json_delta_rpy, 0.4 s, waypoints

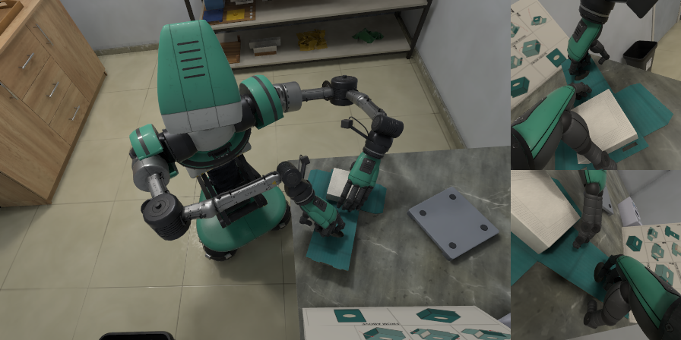R 563 131 26, 19 -23 -96, 76 65 -1, 30, tips 16 16 107, 16 78 107, 6 43 74, -10 40 66, -21 39 59. L 493 279 28, -14 -17 -98, -62 78 -4, 96, tips 15 26 115, 21 -120 115, 4 -120 117, -12 -120 113, -28 -117 93. Base. Camera 791 -95 834, -53 17 -83, 47 87 -12

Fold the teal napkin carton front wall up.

{"right": {"position": {"x": -1.7, "y": 1.4, "z": 6.8}, "rotation": {"roll": 0.2, "pitch": 0.1, "yaw": -0.3}, "thumb": {"thumb_x": -0.2, "thumb_y": 0.0, "thumb_z": -0.1}, "index": {"index_x": 0.6, "index_y": 0.2, "index_z": -0.2}, "middle": {"middle_x": 0.0, "middle_y": 0.0, "middle_z": 0.1}, "ring": {"ring_x": -0.1, "ring_y": 0.1, "ring_z": -0.2}, "little": {"little_x": 0.0, "little_y": 0.2, "little_z": 1.2}}, "left": {"position": {"x": -0.2, "y": -0.1, "z": 0.8}, "thumb": {"thumb_x": 0.4, "thumb_y": -0.2, "thumb_z": -0.1}, "index": {"index_x": 0.0, "index_y": 0.9, "index_z": 0.5}, "middle": {"middle_x": 0.1, "middle_y": 0.6, "middle_z": -0.4}, "ring": {"ring_x": 0.1, "ring_y": 0.3, "ring_z": -0.5}, "little": {"little_x": 0.0, "little_y": -0.1, "little_z": -0.1}}, "base": {"forward": -0.2, "left": 0.0, "turn_left": 0.0}}
